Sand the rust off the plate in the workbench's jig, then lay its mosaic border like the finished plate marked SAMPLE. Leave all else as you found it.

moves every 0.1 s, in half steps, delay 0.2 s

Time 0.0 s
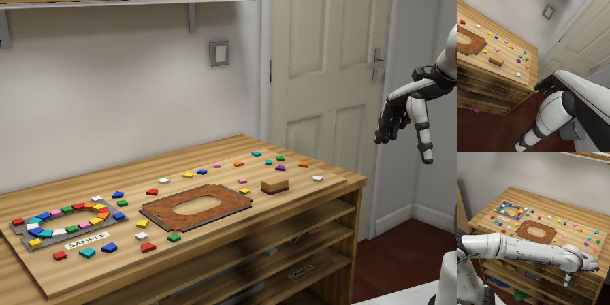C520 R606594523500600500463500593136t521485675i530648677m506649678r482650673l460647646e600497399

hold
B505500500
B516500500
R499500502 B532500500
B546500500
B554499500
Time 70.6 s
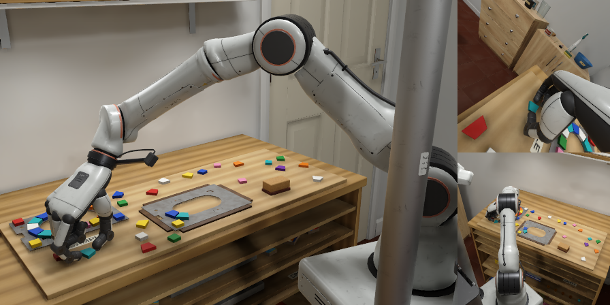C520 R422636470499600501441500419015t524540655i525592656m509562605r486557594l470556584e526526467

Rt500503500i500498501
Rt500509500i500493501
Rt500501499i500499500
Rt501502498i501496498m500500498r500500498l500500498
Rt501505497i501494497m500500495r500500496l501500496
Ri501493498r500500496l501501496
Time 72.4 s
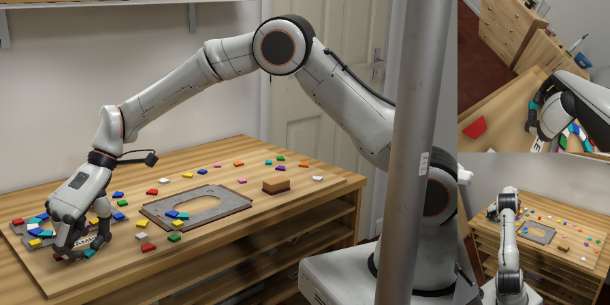C520 R422636470499600501441500419007t525547654i525587656m509564590r486559581l469559573e526526467

R535460548500524500500
R552476574500538500500
R561488586500548500500
R562496589500552500500
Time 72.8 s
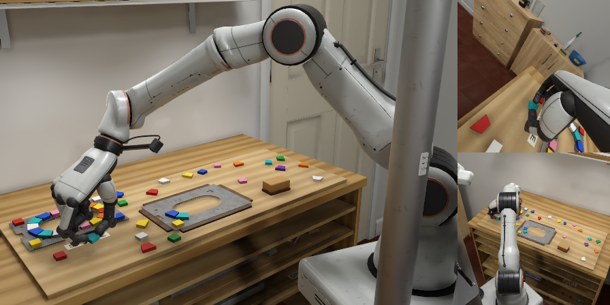C520 R424629473499600501436500423007t525547654i525587656m509564589r486561580l469560572e532521467

R561500586500552500500
R560498588501552498500
R562498589503554499500
R560498588503554499500
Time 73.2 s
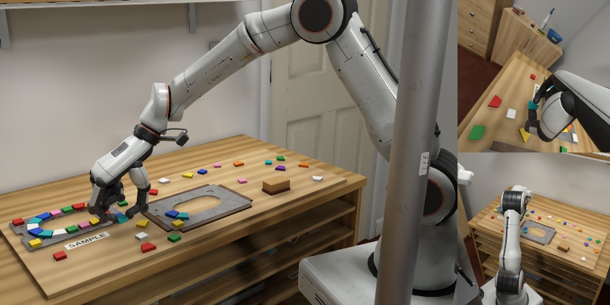C520 R438627494499600500411499455007t525547654i525587656m509564589r486561580l469560572e544512469

R561498586503550499500
R557500584503546499500
R547508567503536499500
R533516547503524499500
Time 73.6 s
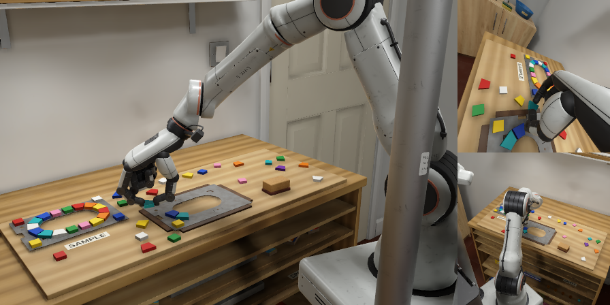C520 R451627514499600500400499493007t525547654i525587656m509564589r486561580l469560572e554507469

R520518525503512499500
R508516509501504498500
R503508502
R503502499503500499500
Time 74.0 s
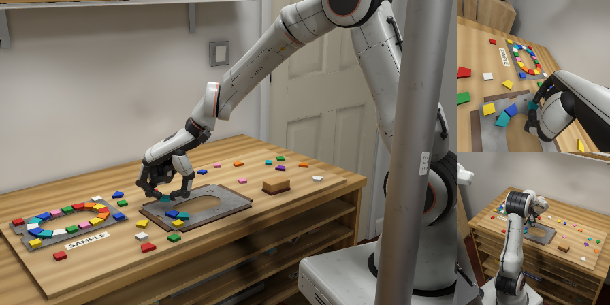C520 R459630525499600500401499513007t525547654i525587656m509564589r486561580l469560572e557507470

hold
R501496498
hold
hold
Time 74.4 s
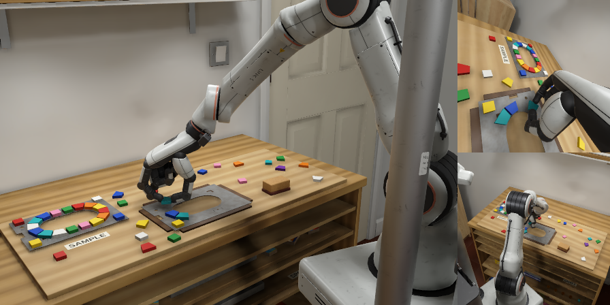C520 R459631525500600501401500514007t525547654i525587656m509564589r486561580l469560572e557507470

hold
R501504498
R501508498498498499500
R501512498
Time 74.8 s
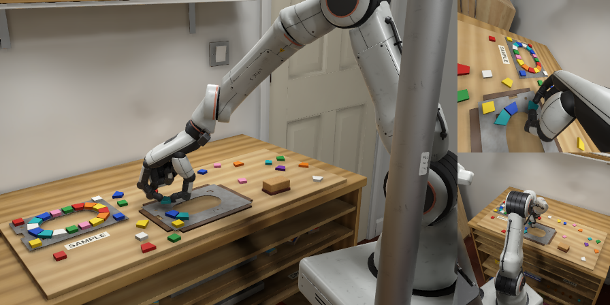C520 R459631525500600501401499514007t525547654i525587656m509564589r486561580l469560572e557507470

R502512501
R503510499
R503506499t500505499i501495498
Rt500502499i500498499
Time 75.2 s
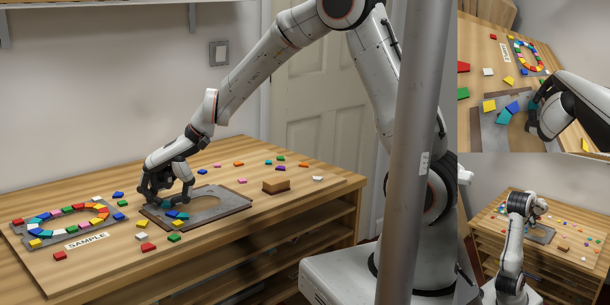C520 R459634525500600500401500513007t525547654i525587656m509564589r486561580l469560572e555508472

Rt500499500i500501500
Rt500499500
Rt500498500i500502500
Rt500497500i499503500
R501498498t500496500i499504500
Ri499504500
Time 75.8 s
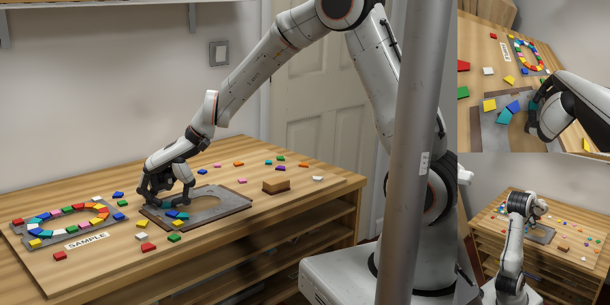C520 R459635525500600500401500513010t525545654i525589656m509564589r486561580l469560572e555508472

Ri500503500
hold
hold
Ri500499500r501500500l499500500
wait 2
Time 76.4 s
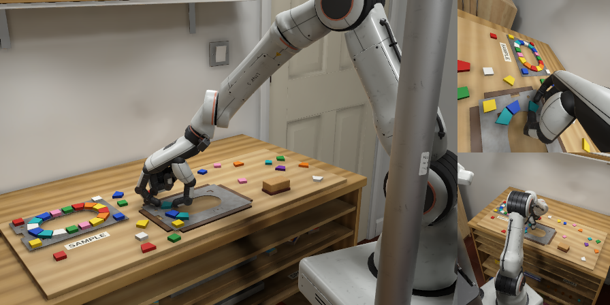C520 R458635525500600500401500513016t525541654i525593656m509564589r486561580l468560572e555508472

R503490499r499500500l501500500
R501478498
R494464490500504500500m500498506r499499502l501500502
R484458477500508500500m500497510r500497509l502496505
R469468459500512500500m500498511r500499507l501497509
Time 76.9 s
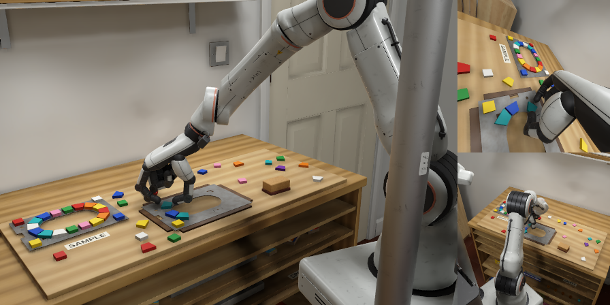C520 R458632525500600500401500513016t525541654i525592656m509564589r486561580l468560572e555508471

R458486445500518500500i500500501m500500508r500499503l500499505
R454494441500520500500m500500506r500500503l500500504
R460496449502518501500m500500503
R467498458502516501500m500500502r500500503l501500502
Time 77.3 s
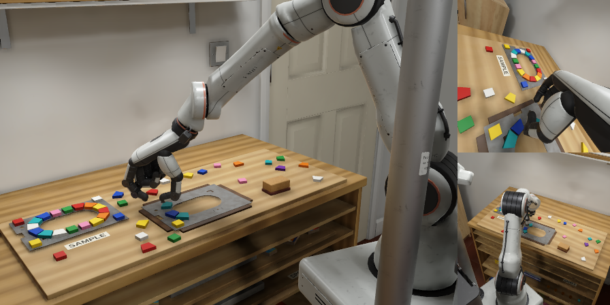C520 R452627517500600500402500522014t525541654i525592656m509562601r486559587l469557580e556506466

R469498459499516502500r500500503l501500502
R467496458499518502500
R469498461499516502500r500499502
R469498461500516500500r500499502l500499501
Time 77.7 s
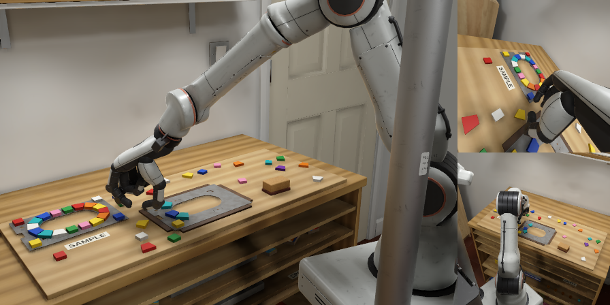C520 R443627506500600500407500536014t525541654i525592657m509562605r486559591l470556583e553506461

R469498461500516500500
R467496458502518501500
R463498453502522501500
R457496447501524503500l501500500
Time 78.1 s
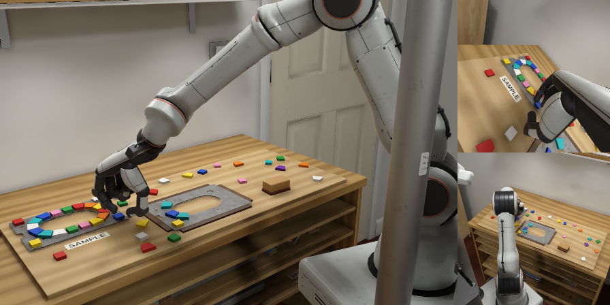C520 R435627497500600500412500547014t525541654i525592657m509562605r486558593l469555584e550507458

R450498439500526500500
R442498429500528500500
R434500422502530501500
R435502421502530501500
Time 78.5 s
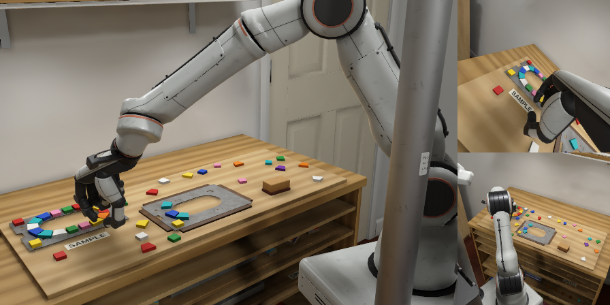C520 R427627487500600500420500560014t525541654i525592657m509562605r486558593l470555584e543509453

R444508430500526500500
R461516452500518500500
R476520470499510502500
R490518485
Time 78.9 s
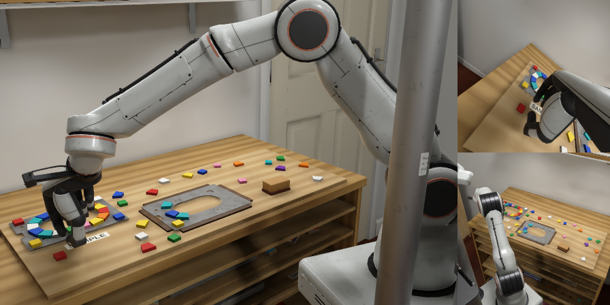C520 R412628470500600500437500577014t525541654i525592657m509562605r486558593l470555584e531517446

R499510497
R502504501
hold
R503498499
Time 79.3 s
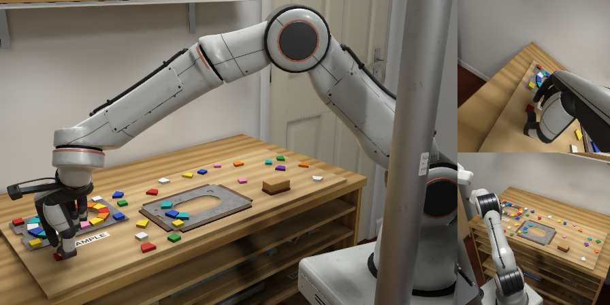C520 R409632467500600500439500579014t525541654i525592657m509562605r486558593l470555584e527521444

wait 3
R502506501
R502514501501502498500
R502520501
R503516499
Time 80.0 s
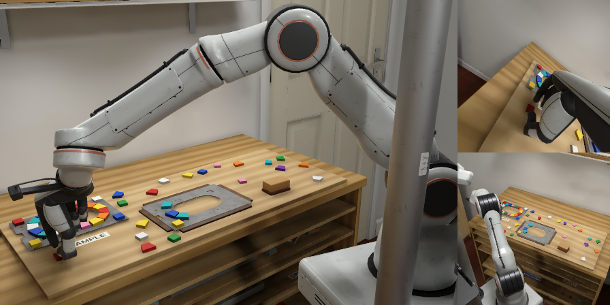C520 R409632467500600500439500579014t525541654i525592657m509562605r486558593l470555584e526521444

R503510499
R502506501
hold
R503504499
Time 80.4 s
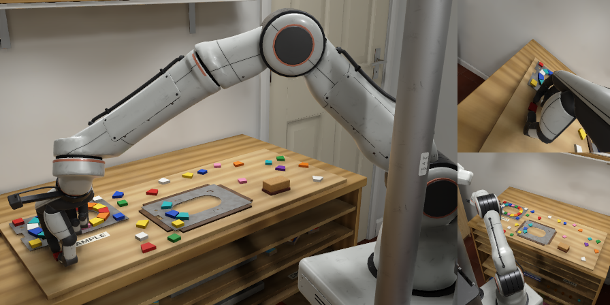C520 R409636467500600501440500580014t525541654i525592656m509562605r486558593l470555584e525523444

Rt500503500i500498501
Rt500508500i500496501
Rt499504500
Rt500503500i501495500
